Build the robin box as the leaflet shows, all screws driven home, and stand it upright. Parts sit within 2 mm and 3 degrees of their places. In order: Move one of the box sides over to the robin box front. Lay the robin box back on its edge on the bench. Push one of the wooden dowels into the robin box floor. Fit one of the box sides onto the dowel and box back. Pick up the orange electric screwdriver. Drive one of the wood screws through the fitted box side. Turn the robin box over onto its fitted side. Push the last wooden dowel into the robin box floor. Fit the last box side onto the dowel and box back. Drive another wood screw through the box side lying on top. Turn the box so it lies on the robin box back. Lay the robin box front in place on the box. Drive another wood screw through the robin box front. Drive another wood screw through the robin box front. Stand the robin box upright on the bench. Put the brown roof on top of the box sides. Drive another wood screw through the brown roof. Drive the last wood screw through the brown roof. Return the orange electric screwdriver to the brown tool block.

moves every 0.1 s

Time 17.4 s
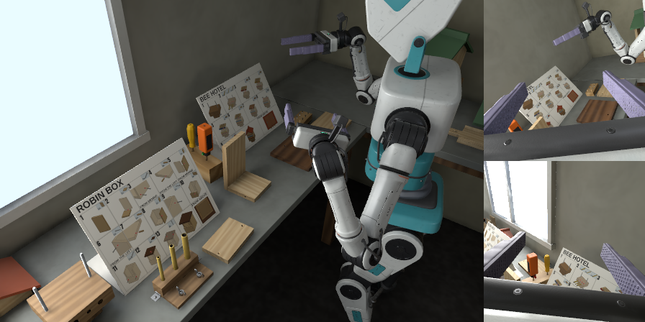C538 R538635597401507487487510599128e634698623 L545641486501507600597523497128e574705415

hold
R500500499
R499499496501499500500
R497499491503497500500
R496498485506496500500
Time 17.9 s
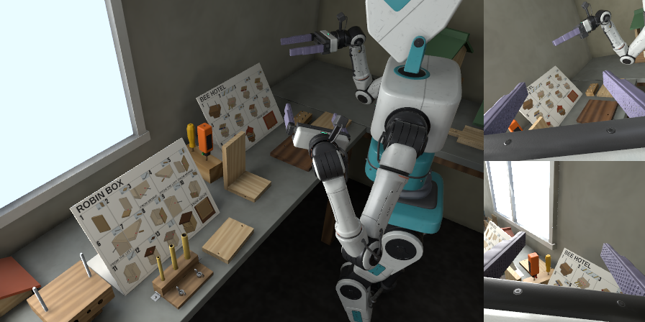C538 R537635595401507485485508599128e633697623 L545641486501507600597523497128e574705415

R495497479508494499500
R494498473510492499500e489484509
R494499469512491499500e489481510
R495501467515491499500e486478510
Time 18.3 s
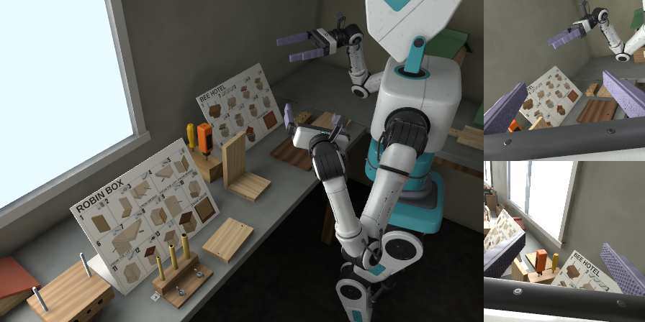C538 R534634583404512476475493596128e628690627 L545640486501507600597523497128e574705415

R495503465517491499500e485475511
R496507465518490498500e486472511
R497510467520490497500e487468512
R497514470521490497500e488466511
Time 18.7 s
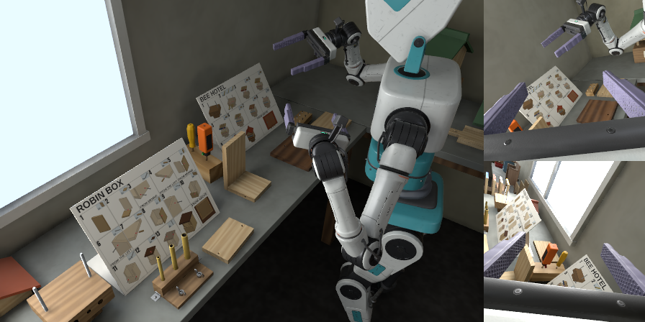C538 R532637568409524467461467586128e621677632 L545641486501507600597523497128e574705415

R498518475522491497500e491464510
R498520482523492496500e494462511
R498522490524493496500e496462509
R498524498524495495500e498461507
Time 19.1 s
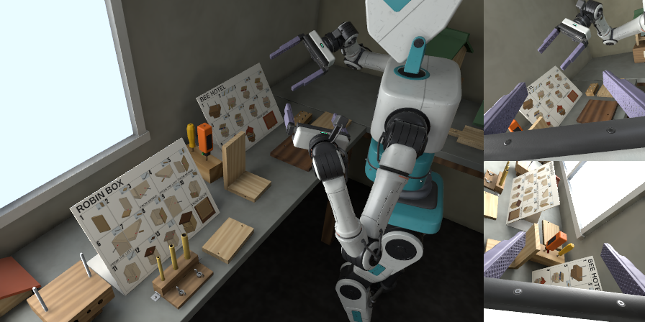C538 R531646560414541468449443564128e618661636 L545641486501507600597523497128e574705415

R499525505523496494500e501461506
R499524513522497494500e505462506
R499522519520499494500e508464505
R499519525519500495500e510465503
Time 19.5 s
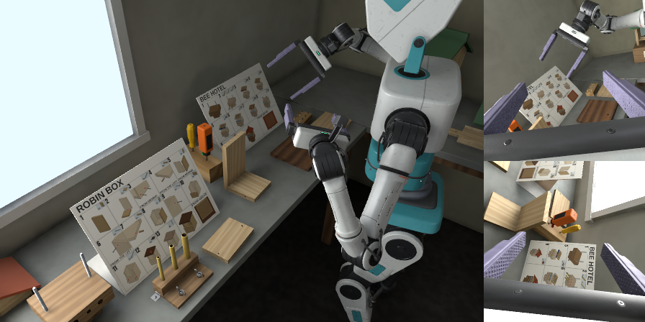C538 R530656565420557482441430540128e620644638 L545641486501507600597523497128e574705415

R501517529518501495500e511470502
R502514531516502494500e511474502
R502512531514502494500e511475500
R502508531513503495500e511477500
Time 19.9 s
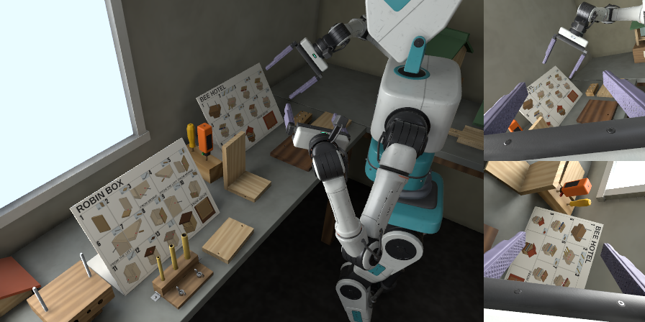C538 R531663579425566499435427523128e625632639 L545641486501507600597523497128e574705415

R504506529511503496500e510481499
R504504525508503496500e510485500
R503503522506503497500e508488499
R502502517505502498500e506491499
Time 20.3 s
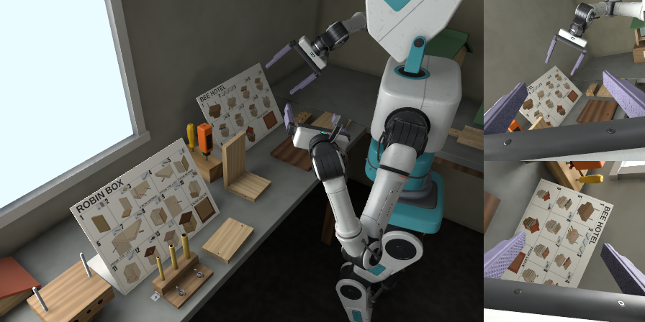C538 R533665590429570511432429516128e630625639 L545641486501507600597523497128e574705415

R502501511504501498500e504493499
R502501506e502496499
hold
hold
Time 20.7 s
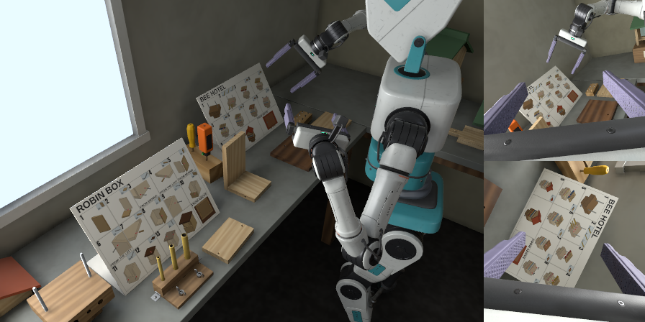C538 R533665593431571514431429515128e631623639 L545640486501507600597523497128e574705415

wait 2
L500500501
L500499504500501499500
L500498506500502498500e493499503
L499497508500502497500e490499505
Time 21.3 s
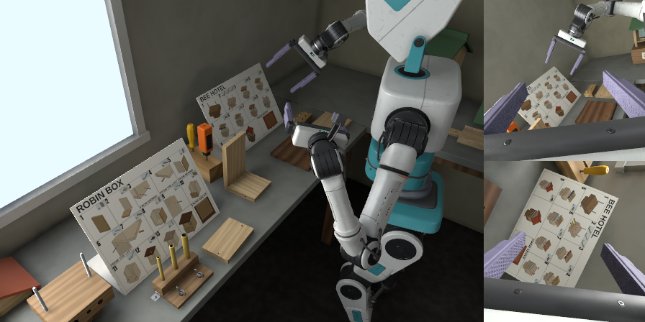C538 R533666593431571514431429515128e631623639 L545640488503507600598522495128e573704415

L499497511500502497500e489498505
L500496513500503497500e487497505
L501495515499504496500e484496507
L501495518499504495500e483495508
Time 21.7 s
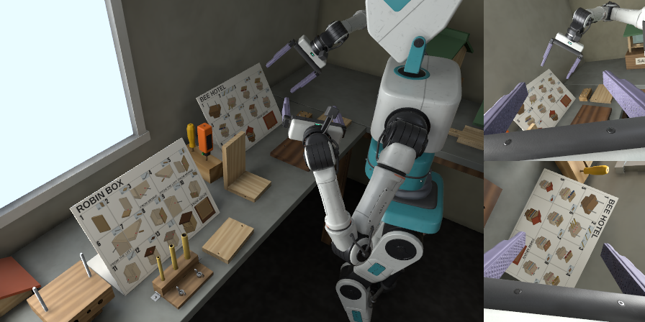C538 R533665593431571514431429515128e631623639 L545638494508508599598516490128e566703418

L502495520498504495500e482494509
L504494522498504495500e481492509
L504494524497504494500e480491510
L506495526496504494500e478489511
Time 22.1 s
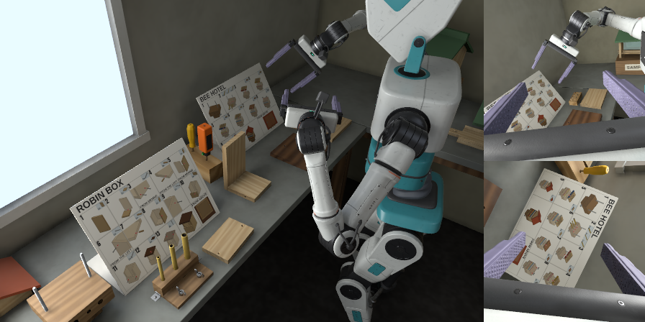C538 R533665593431571514431429515128e631623639 L547636504516511598598507483128e558699422

L507495527495504494500e477487511
L508496528494504495500e477485511
L510497529494504495500e478483511
L511499530493503494500e478481511
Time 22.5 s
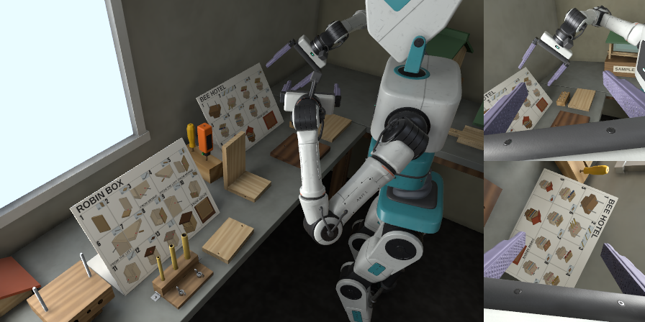C538 R533665593431571514431429515128e631623639 L551634516524518596597497477128e547692428

L511501531491502495500e477478511
L512502530490501495500e478475511
L512505529490500496500e480473510
L512508529489499497500e481472509
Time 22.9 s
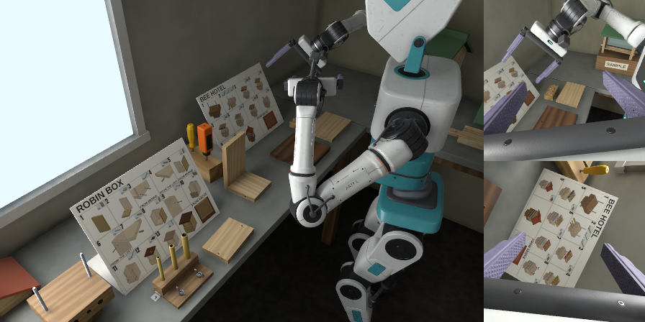C538 R533666593431571514431429515128e631623639 L556635530527531591596486476128e537681433

L511511527488497497500e483469508
L509513525488496497500e485468507
L507516523488495498500e487467506
L503518521488493499500e489465506
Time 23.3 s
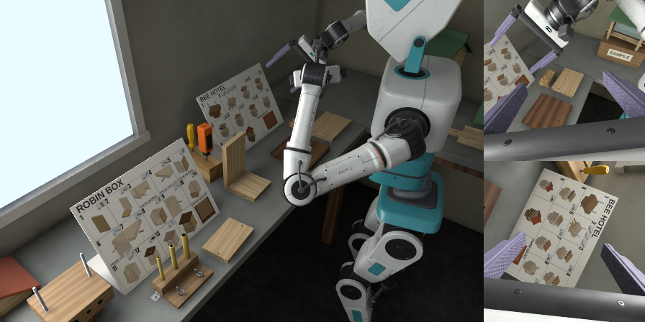C538 R533666593431571514431429515128e631623639 L561642541524547585596479485128e530666437

L500520519488491500500e491463505
L496521516489490500500e494463503
L492522513489489501500e495465501
L488523509490488501500e497466501
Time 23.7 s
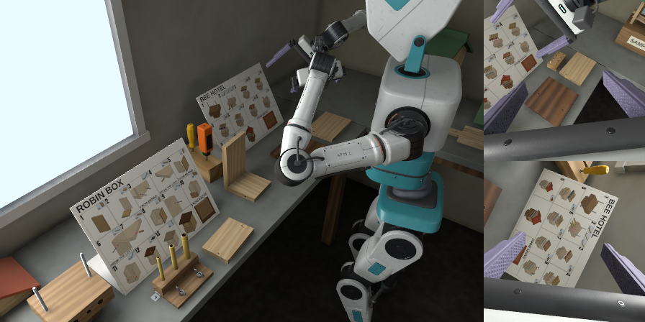C538 R533666593431571514431429515128e631623639 L559651549511562578598478503128e527650439

L484521506491487502500e500466498
L480520503492486502500e503464498
L477519500492486503500e504466499
L474517497493485503500e505469497
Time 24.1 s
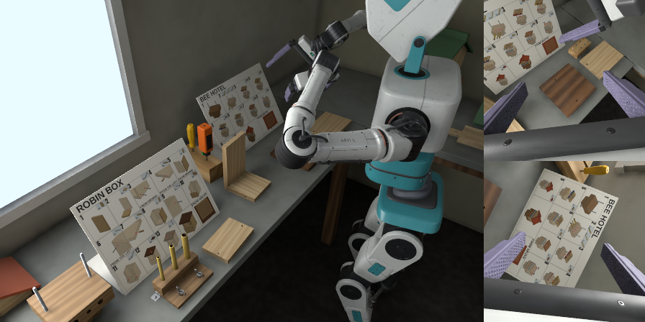C538 R533666593431571514431429515128e631623639 L551660551493572569595484526128e528635438

L473515494495485503500e508469496
L471513492496485504500e508473495
L470510490496486504500e509474495
L470508488497486504500e510475495
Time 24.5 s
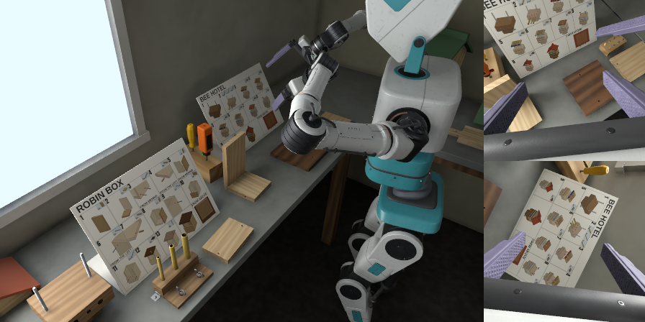C538 R533666593431571514431429515128e631623639 L538666548474575560587491548128e532623436

L470505486498486504500e510477494
L471503485499487504500e510481494
L472502485499488503500e511482494
L475501485500489503500e511483495
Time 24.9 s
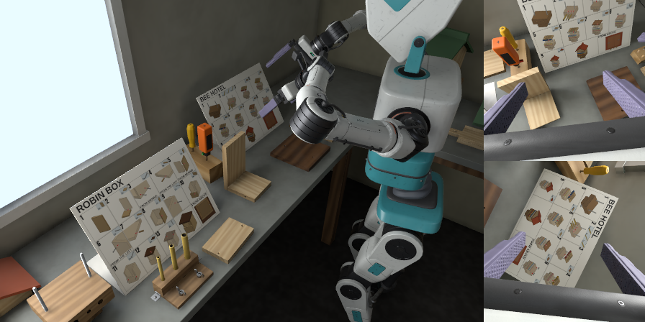C538 R533666593431571514431429515128e631623639 L525668542459575552576496565128e536614433

L477499486500489503500e509485496
L480499486500491503500e509487497
L482498487500492503500e508489496
L485498489500493502500e507491497
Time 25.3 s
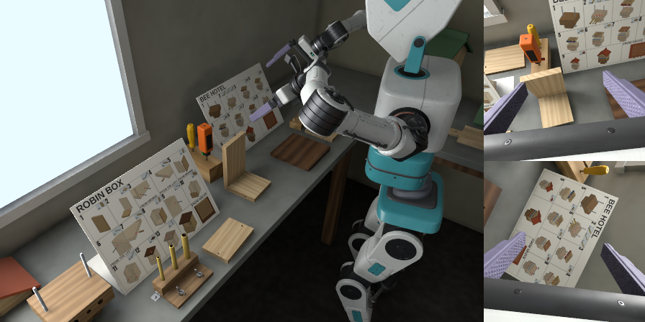C538 R533666593431571514431429515128e631623639 L515667536449572546566499575128e540608431

L487498491500494502500e505493498
L490498493500496502500e504495498
L494499494500497501500e503496498
L497500497e502498499
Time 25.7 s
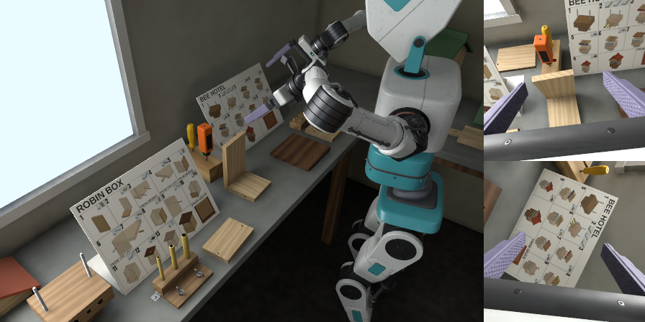C538 R533665593431571514431429515128e631623639 L511667532444571543561500580128e542606430

Le501499500
L500500500
hold
hold
B500500502
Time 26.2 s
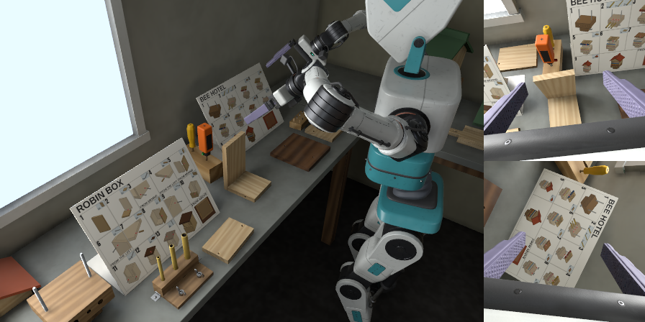C538 R533665593431571514431429515128e631623639 L510667532444571542560500580128e542605430

B500500507
B500500515
B500500524
R499500499 L499500499 B500500532
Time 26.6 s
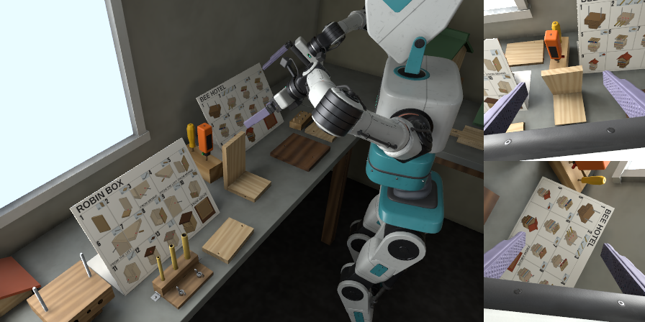C538 R529666587430571510430429511128e625623638 L509667525441571539556500583128e546605426

B500500539
L500500499 B500500545
B500500552
R500500499 B500500558
